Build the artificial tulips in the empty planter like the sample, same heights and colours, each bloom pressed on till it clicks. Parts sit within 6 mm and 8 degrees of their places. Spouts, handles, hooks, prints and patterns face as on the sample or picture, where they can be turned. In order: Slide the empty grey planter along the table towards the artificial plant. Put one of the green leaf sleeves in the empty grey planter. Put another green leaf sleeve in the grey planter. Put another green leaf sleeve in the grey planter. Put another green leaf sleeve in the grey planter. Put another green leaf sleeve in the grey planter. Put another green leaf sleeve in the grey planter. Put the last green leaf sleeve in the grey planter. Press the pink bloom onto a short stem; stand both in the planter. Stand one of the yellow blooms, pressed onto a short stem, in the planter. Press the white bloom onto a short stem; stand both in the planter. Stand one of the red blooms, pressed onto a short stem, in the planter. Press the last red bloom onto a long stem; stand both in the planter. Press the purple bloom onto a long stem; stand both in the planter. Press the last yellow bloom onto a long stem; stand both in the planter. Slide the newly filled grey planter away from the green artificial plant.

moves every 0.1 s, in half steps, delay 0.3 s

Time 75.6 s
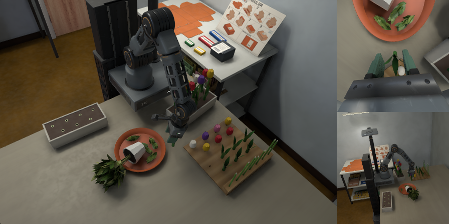C550 R512729405475597496488501599045e498616452

R387490530
R389490528
R389490528
R387490527
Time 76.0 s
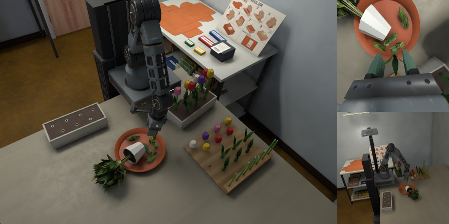C550 R492727411475597496488501599045e486610459

R387492524
R387492521
R384492519500498500500
R385490517
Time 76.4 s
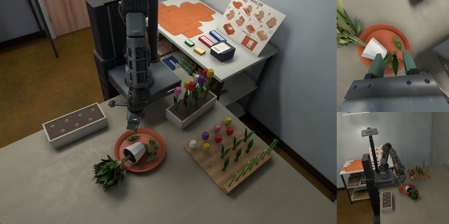C550 R469725418475597496488501599045e476606466

R383492516
R385492514
R383492513500500503500
R382492509
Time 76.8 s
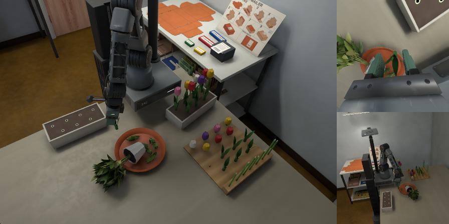C550 R442724423476597496487501599045e469605470

R380494508
R381494506
R381494506
R381496503
